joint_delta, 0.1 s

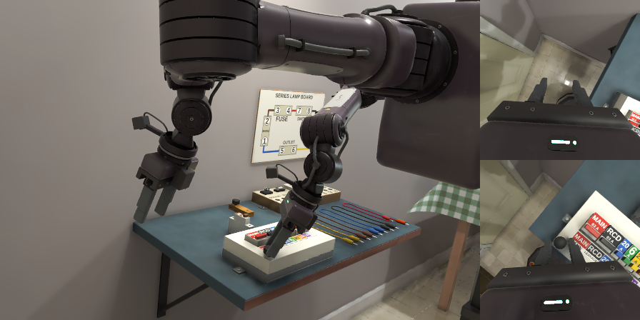R joints 80 -2 -112 106 -59 -35 -33, 315 131 80, 28 28 -92, 71 -70 0, 33. L joints 90 87 -100 124 -72 -22 -36, 407 386 172, 29 14 -95, 34 -94 -3, 51. Torso joints 793. Base. Camera -228 791 458, 70 -68 -22, -67 -73 12

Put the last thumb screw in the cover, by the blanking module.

R510504513511484507510500
